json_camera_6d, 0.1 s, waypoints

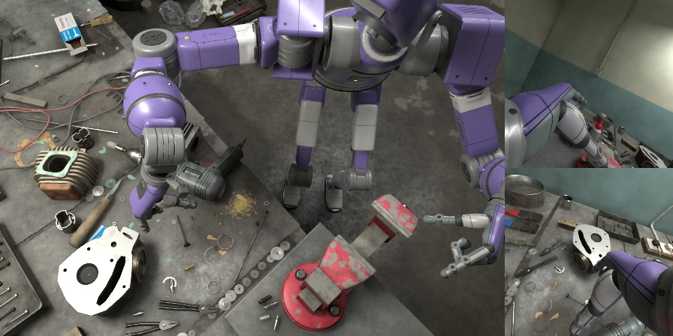R -182 106 916, 33 44 84, -88 46 11, 72, tips 15 -12 123, 16 105 124, 6 44 74, -10 40 66. L 341 142 774, -94 22 25, 2 -72 70, 72, tips 15 12 123, 16 -105 124, 6 -43 74, -10 -40 66. Camera 1030, 1 -44 -90
{"right": {"position": [-0.182, 0.106, 0.916], "rotation": [0.335, 0.774, -0.537, -0.883, 0.457, 0.108], "gripper": 0.072, "thumb": [0.015, -0.012, 0.123], "index": [0.016, 0.105, 0.124], "middle": [0.006, 0.044, 0.074], "ring": [-0.010, 0.040, 0.066]}, "left": {"position": [0.341, 0.142, 0.774], "rotation": [-0.332, -0.664, -0.670, 0.022, -0.716, 0.698], "gripper": 0.072, "thumb": [0.015, 0.012, 0.123], "index": [0.016, -0.105, 0.124], "middle": [0.006, -0.043, 0.074], "ring": [-0.010, -0.040, 0.066]}}

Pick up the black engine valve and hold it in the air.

{"right": {"position": [-0.183, 0.106, 0.916], "rotation": [0.335, 0.775, -0.535, -0.883, 0.457, 0.108], "gripper": 0.072, "thumb": [0.015, -0.012, 0.123], "index": [0.016, 0.106, 0.124], "middle": [0.006, 0.043, 0.075], "ring": [-0.010, 0.040, 0.066]}, "left": {"position": [0.341, 0.142, 0.774], "rotation": [-0.332, -0.664, -0.670, 0.023, -0.716, 0.698], "gripper": 0.072, "thumb": [0.015, 0.012, 0.123], "index": [0.016, -0.106, 0.124], "middle": [0.006, -0.043, 0.074], "ring": [-0.010, -0.041, 0.066]}}
